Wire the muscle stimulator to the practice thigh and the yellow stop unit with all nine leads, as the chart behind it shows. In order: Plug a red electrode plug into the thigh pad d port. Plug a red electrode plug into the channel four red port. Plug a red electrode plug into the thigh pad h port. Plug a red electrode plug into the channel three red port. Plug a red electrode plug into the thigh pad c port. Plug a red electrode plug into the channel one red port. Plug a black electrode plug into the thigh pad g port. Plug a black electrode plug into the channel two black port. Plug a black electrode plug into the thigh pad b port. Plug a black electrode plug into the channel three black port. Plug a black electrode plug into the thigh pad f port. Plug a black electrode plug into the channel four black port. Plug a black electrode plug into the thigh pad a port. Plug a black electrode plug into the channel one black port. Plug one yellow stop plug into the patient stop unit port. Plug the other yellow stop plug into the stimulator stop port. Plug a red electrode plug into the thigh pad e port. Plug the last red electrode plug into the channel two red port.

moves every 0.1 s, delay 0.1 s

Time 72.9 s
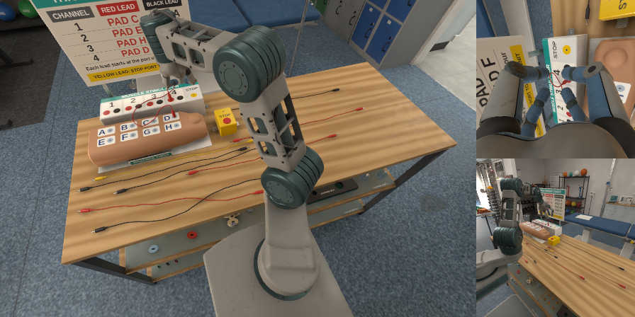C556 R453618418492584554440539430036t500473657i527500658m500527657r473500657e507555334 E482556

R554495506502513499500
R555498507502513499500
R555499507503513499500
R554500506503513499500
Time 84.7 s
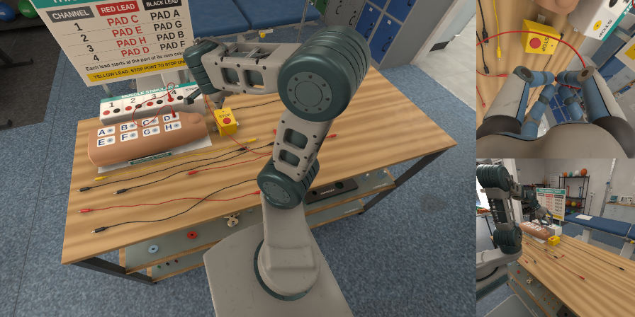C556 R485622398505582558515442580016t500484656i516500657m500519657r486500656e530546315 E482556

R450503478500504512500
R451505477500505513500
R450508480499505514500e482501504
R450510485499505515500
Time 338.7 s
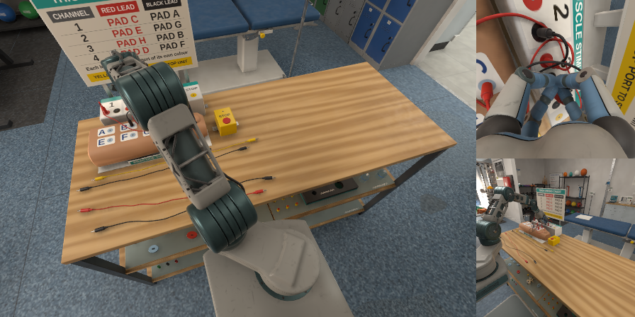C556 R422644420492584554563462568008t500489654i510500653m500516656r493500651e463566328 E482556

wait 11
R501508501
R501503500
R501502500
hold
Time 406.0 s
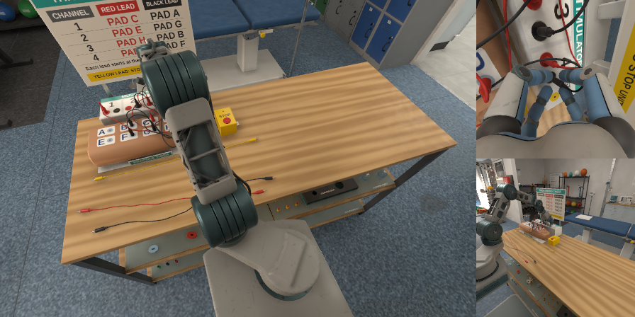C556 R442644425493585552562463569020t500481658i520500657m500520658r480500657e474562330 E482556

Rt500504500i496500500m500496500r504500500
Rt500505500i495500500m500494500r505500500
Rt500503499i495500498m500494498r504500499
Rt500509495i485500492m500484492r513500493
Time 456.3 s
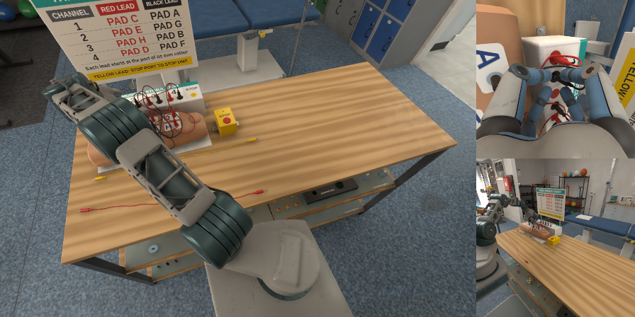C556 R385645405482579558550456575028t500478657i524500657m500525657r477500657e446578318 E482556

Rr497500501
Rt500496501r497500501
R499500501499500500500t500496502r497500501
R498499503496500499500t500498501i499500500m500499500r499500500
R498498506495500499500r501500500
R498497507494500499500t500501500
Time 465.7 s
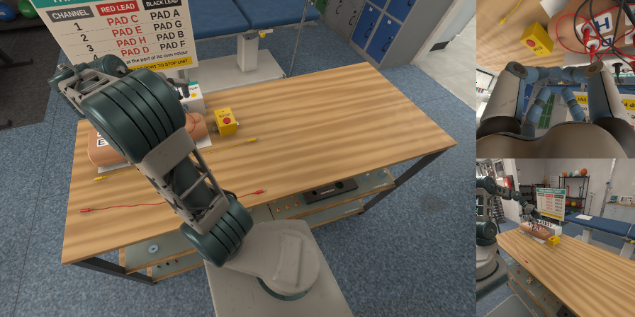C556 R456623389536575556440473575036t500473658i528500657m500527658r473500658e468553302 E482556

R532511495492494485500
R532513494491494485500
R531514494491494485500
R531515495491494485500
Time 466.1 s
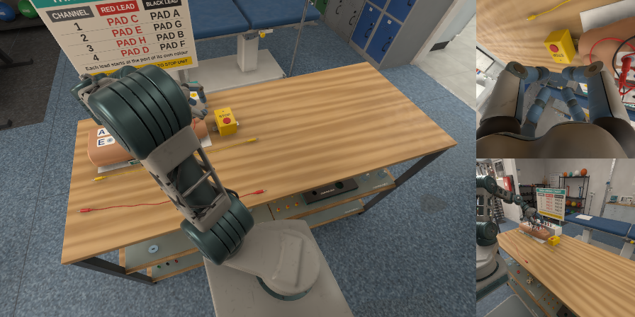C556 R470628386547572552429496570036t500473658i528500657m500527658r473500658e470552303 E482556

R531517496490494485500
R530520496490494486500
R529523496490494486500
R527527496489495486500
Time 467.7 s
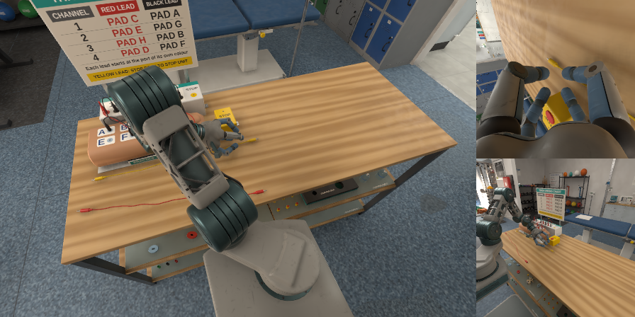C556 R498663384571560537429557543036t500473658i528500657m500527658r473500658e461568327 E482556

R532503513
R530505512
R524507508501500500500
R516509506
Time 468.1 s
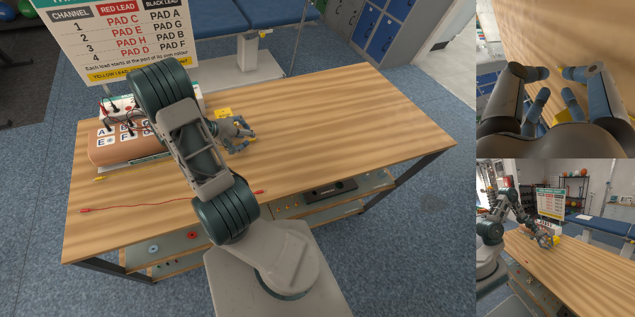C556 R510665389571560537429557543036t500473658i528500657m500527658r473500658e467567333 E482556

R507509503
R503509501
R501507500
R500505500
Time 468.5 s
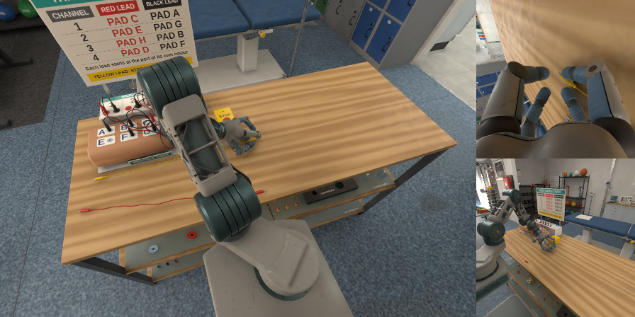C556 R515668390571560537429556543036t500473658i528500657m500527658r473500658e469570338 E482556

R499505500
R499507500t500506500i496500501m500495500r506500500
R500509500i493500501
R500509500t500506500i499500502m500497501r506500500
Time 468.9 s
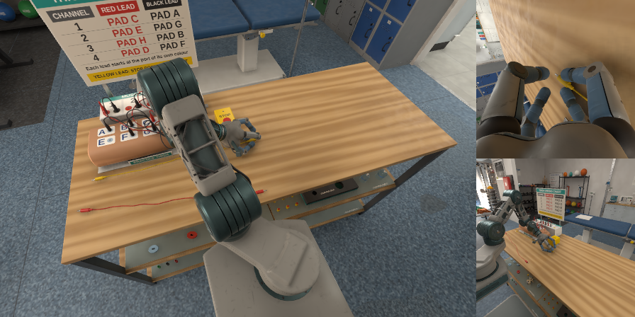C556 R515670390571560538430556543030t500474658i523500656m500523656r474500658e468571339 E482556

R500507500t500505500i505500502m500499502r505500500
Rt500503499i501500500m500501500r504500498
Rt500502498i499500499m500499499r505500497
Rt500501498
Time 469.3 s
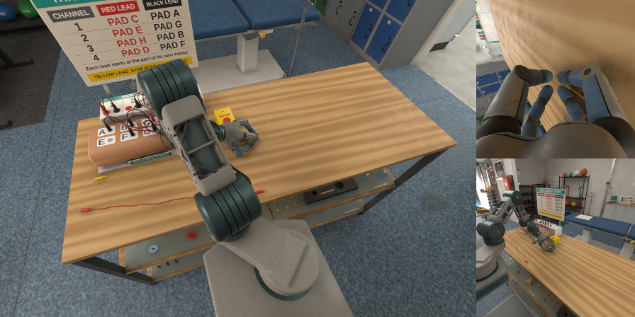C556 R515671391571560538430556544017t500481657i518500655m500518656r482500657e467572339 E482556

R500506500
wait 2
R500502500
R500498500t500499501i501500501m500501501r499500501
R500494500
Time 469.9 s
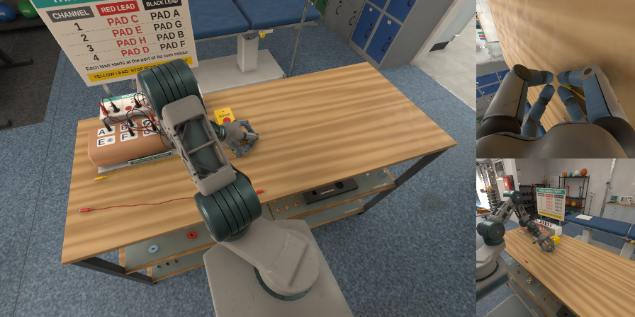C556 R515671390571560538429556543017t500482656i517500655m500518655r484500655e468571339 E482556

R500489500i499500500m500499500
R500484500t500501500r501500500
R500483500m500498499e504490488
R500489500m500498499
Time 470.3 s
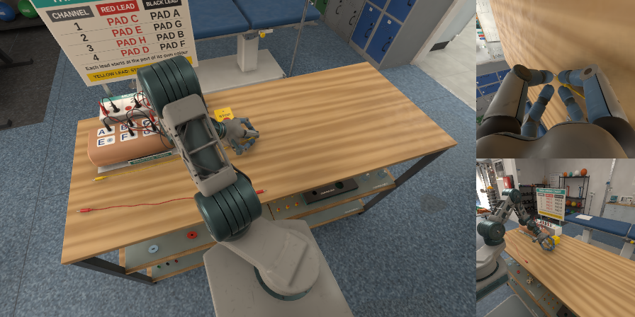C556 R515667390571560538429556543019t500481657i519500656m500519656r484500656e469568337 E482556

Rt500501500i498500500
R501500500m500497500
hold
Ri497500499m500497499r501500499
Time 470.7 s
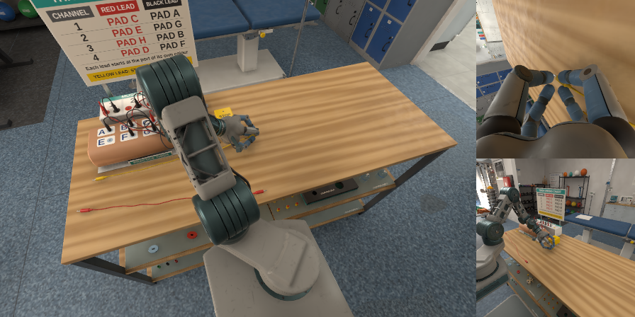C556 R515664390571560537429556543017t500483656i519500656m500519656r485500656e470567334 E482556

Rt500501500m500497499r501500500
hold
R500490500501500501500i497500499r501500500
R500472500503501502500i496500499m500497499
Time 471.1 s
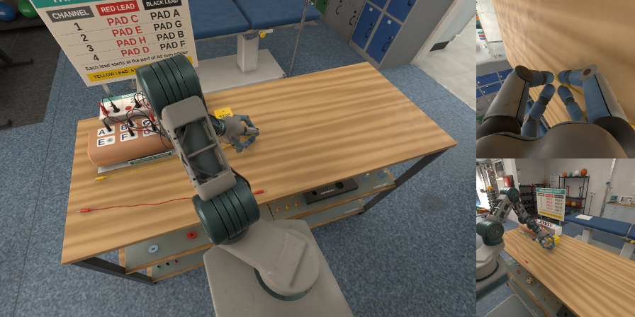C556 R515664390571560537429556543016t500483656i519500656m500518656r485500656e470567334 E482556

R503456500505501504500t500501500r501500500
R507449501506501505500
R516449503507502506500m500496499r501500500
R528454504508503506500
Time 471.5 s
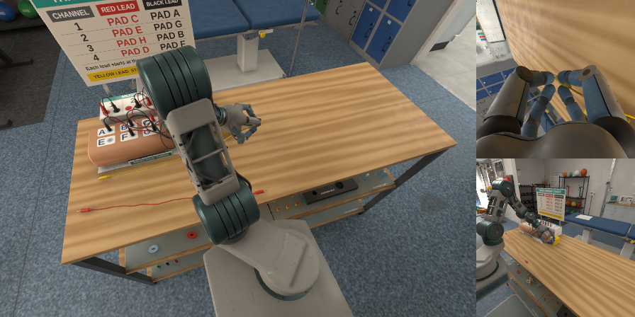C556 R517645391567561541426548548015t500484656i518500657m500518657r486500656e481553320 E482556

R538462509509503507500
R544471516509503507500
R546479522508503507500
R548485524508503506500
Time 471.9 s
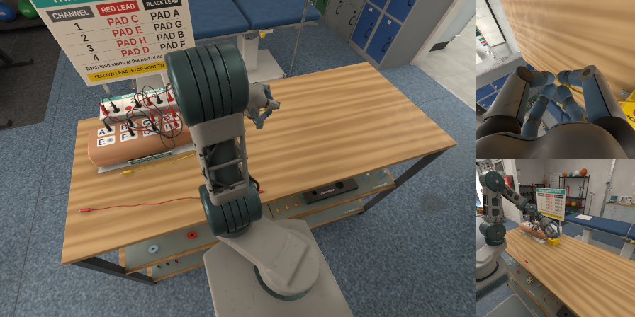C556 R531631395563563546425535556014t500485656i518500657m500518657r487500655e492548312 E482556

R551489521507503506500
R553493518507503506500
R554495515507503506500e521499507
R555498511507503506500
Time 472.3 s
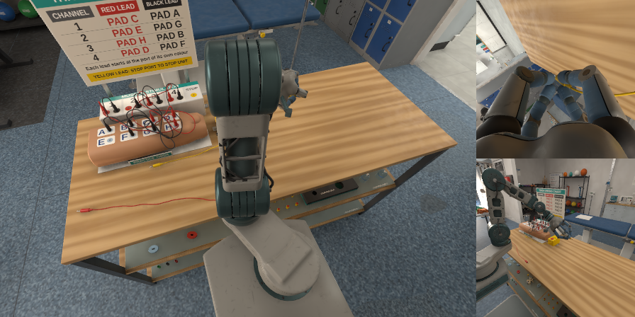C556 R552625404560563549425522562014t500485656i518500657m500518657r487500655e504547314 E482556

R555499506507503506500
R557500503506502506500
R557501499507503507500
R556502494508504508500
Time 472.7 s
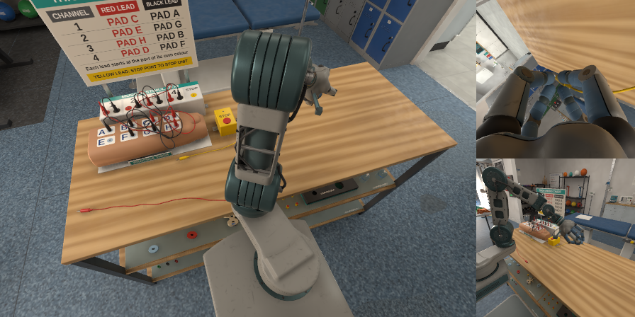C556 R579625407556564553427508568014t500485656i518500657m500518657r487500655e517547318 E482556

R553502496508504511500
R548501503509505514500
R536501508509505516500
R518500509508505517500
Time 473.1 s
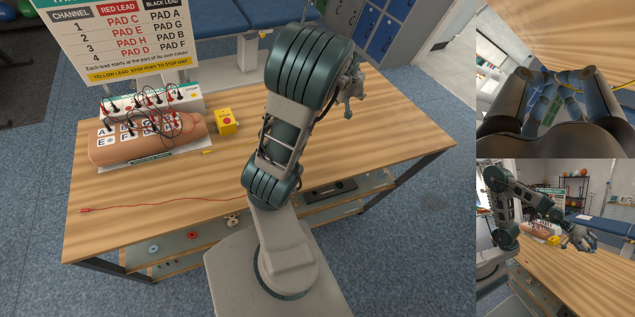C556 R599625407550565557432490572014t500485656i518500657m500518657r487500655e527547321 E482556

R500498509507505518500
R483497508506505518500
R469498507505505518500
R457496506504505518500
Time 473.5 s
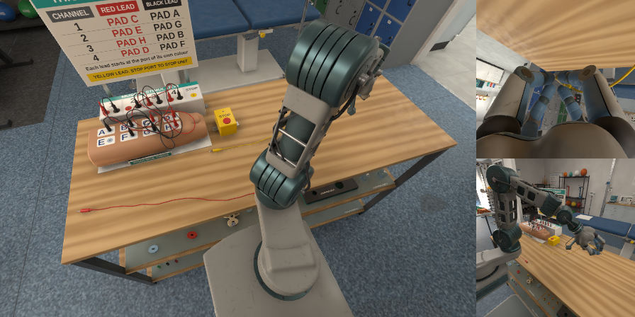C556 R600625410537571560444466575014t500485656i518500657m500518657r487500655e533547322 E482556

R450496504503505517500
R446496503502504516500
R444497502501503515500
R444497501500503514500
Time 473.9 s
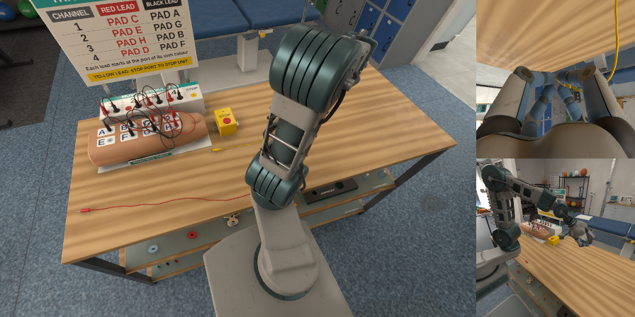C556 R576623412522576562462448577014t500485656i518500657m500518657r487500655e524546316 E482556

R445497501500503513500
R445497501500503512500
R445498501499503512500
R444498501499503513500
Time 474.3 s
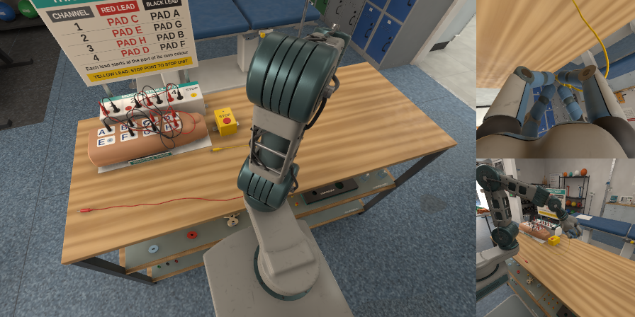C556 R555622413512578561475443578014t500485656i518500657m500518657r487500655e518546312 E482556

R445499501499503513500
R445500501499503513500
R445502501499503513500
R444503501499503513500
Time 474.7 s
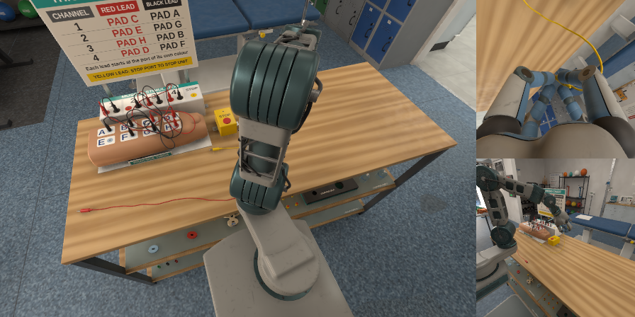C556 R531622413500580560490440580014t500485656i518500657m500518657r487500655e512546309 E482556

R445506501498503513500
R445509501498504513500
R448514501497504514500
R450521500496504515500
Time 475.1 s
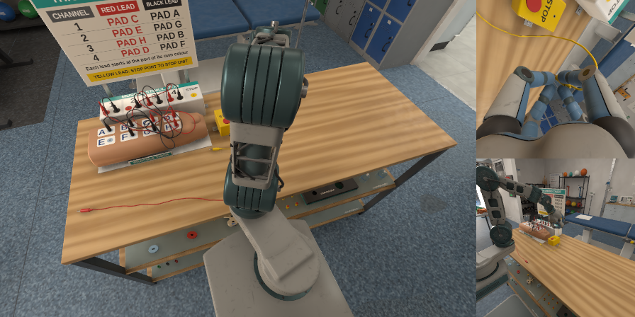C556 R506624414488580558506442581014t500485656i518500657m500518657r487500655e508546309 E482556

R462529501496504513500
R478536501497504510500
R490535500497503507500
R498528499498502505500
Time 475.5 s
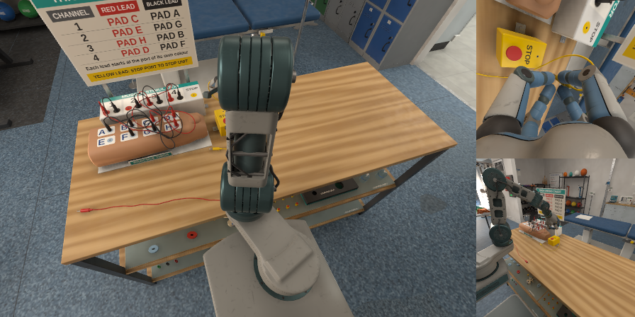C556 R489636414476580555522449583014t500485656i518500657m500518657r487500655e507547317 E482556

R501517499499501503500
R501507500
R501502500
hold
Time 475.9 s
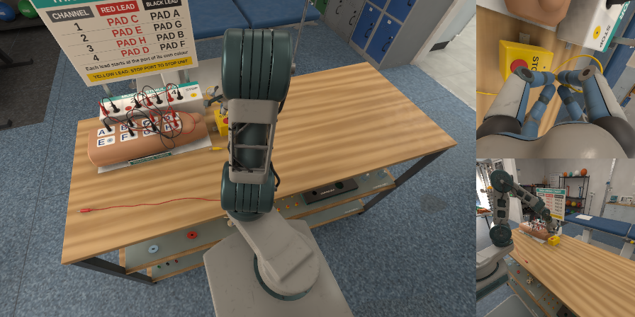C556 R488644414474580554526452584014t500485656i518500657m500518657r487500655e507548322 E482556

hold
hold
hold
hold
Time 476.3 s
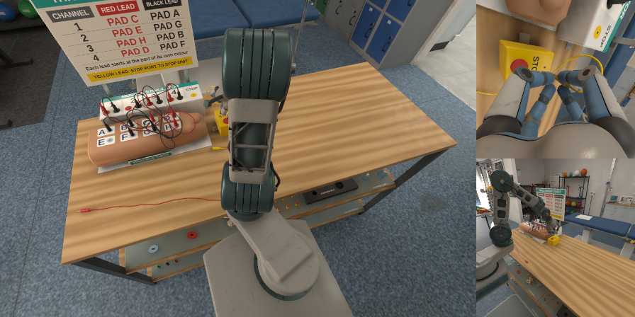C556 R489645414474580554526452584014t500485656i518500657m500518657r487500655e508548323 E482556

hold
hold
hold
hold
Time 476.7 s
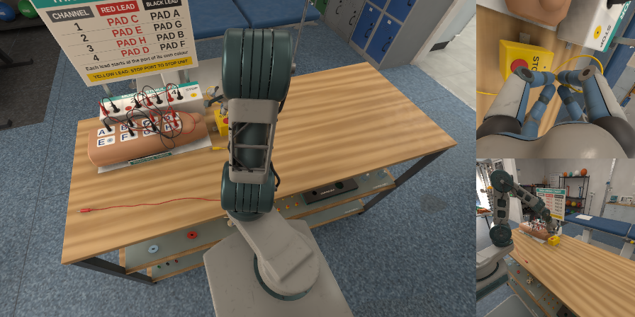C556 R489645414474580554526452584014t500485656i518500657m500518657r487500655e508548323 E482556

hold
hold
hold
hold
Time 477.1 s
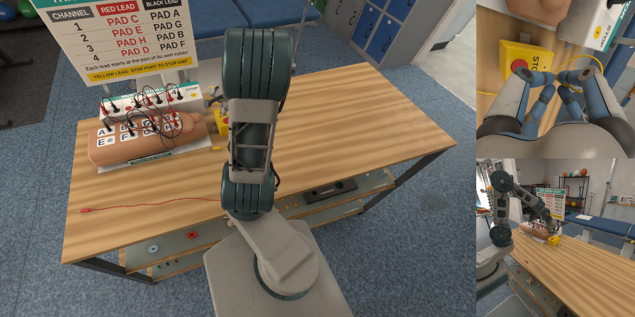C556 R489645414474580554526452584014t500485656i518500657m500518657r487500655e508548323 E482556

hold
hold
hold
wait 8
R500506499
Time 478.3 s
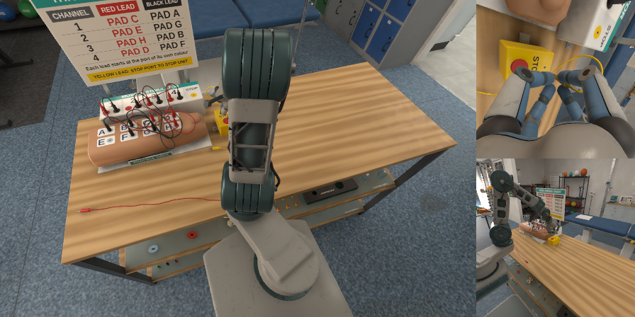C556 R489645414474580554526452584014t500485656i518500657m500518657r487500655e508548323 E482556

R500512498501500500500
R499515498501500499500
R499514498501500499500
R499511498
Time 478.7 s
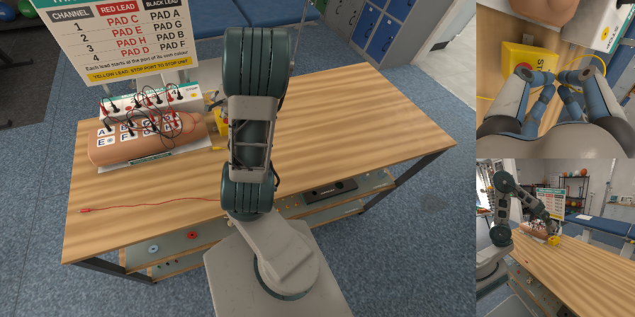C556 R489650413474580555526451583014t500485656i518500657m500518657r487500655e507549325 E482556

R500508500
hold
R500501500
hold
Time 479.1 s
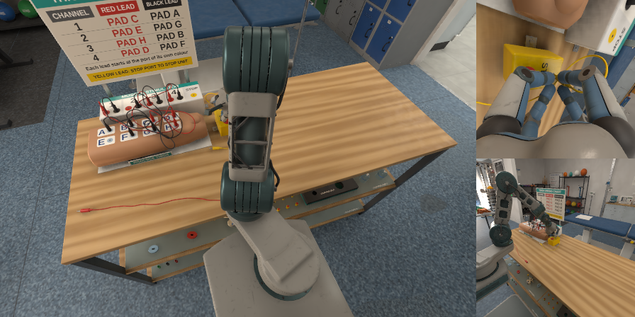C556 R488653413474580555526451583014t500485656i518500657m500518657r487500655e507550327 E482556

hold
hold
hold
hold
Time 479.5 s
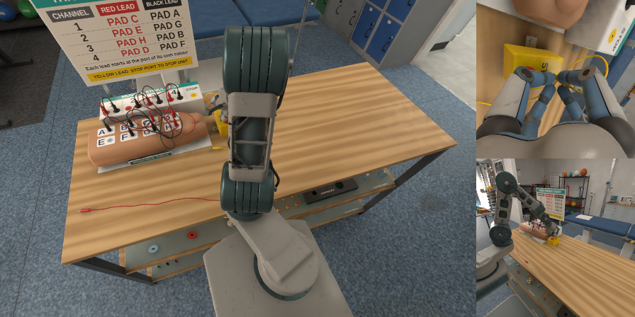C556 R488652413474580555526451583014t500485656i518500657m500518657r487500655e507550327 E482556

hold
hold
hold
hold
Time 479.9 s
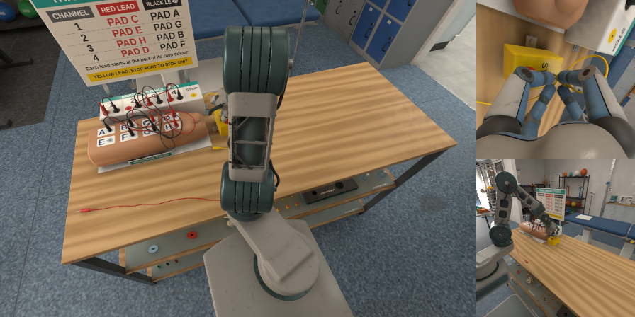C556 R488652413474580555526451583014t500485656i518500657m500518657r487500655e507550327 E482556

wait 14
R500501501t500501499i495500498m500496498r501500499
R500502502m500495497r502500499
R500502502t500502499i494500497m500494497r503500499
R500501502
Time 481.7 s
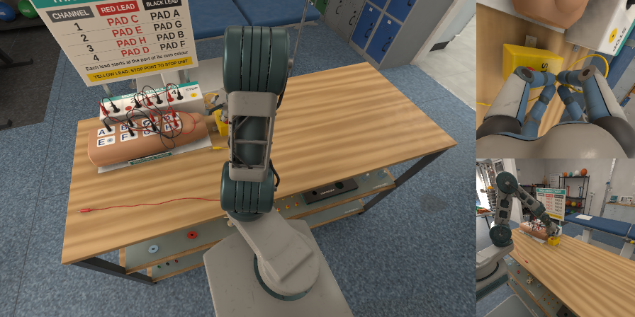C556 R488653414474580555526451583013t500486656i518500657m500517657r488500655e508550328 E482556

R501501502
R501502501i494500498
R500502501
R500502500
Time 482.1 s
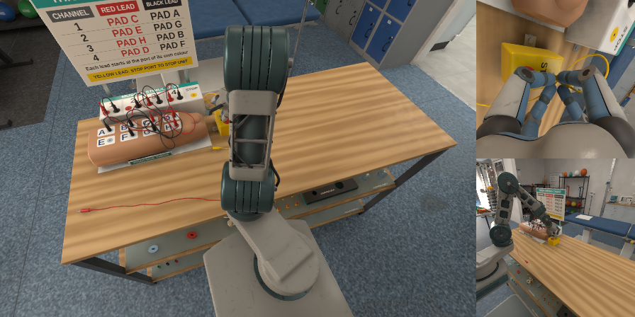C556 R489654414474580555526451583012t500486655i518500657m500517656r489500655e508550329 E482556

hold
hold
hold
hold
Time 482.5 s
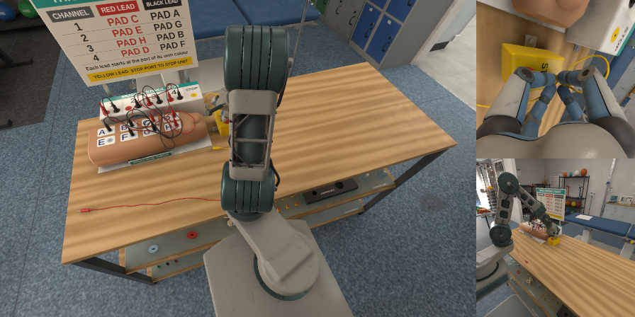C556 R489654414474580555526451583012t500486655i518500657m500517656r489500655e508550329 E482556

hold
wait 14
R499501499
R497502499
hold
